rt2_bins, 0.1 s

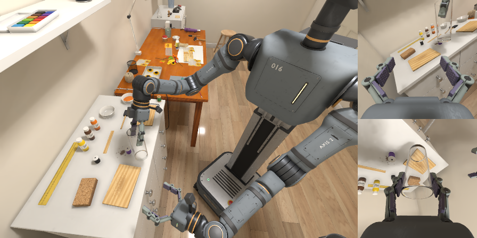R 563 -301 181, 42 19 -88, 7 97 25, 62. L 629 -73 137, 33 -94 -9, -90 -28 -34, 106. Camera 687 118 743, -44 -51 -74, -77 64 2

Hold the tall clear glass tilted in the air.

0 138 143 128 136 124 131 134 128 128 128 128 128 128 0
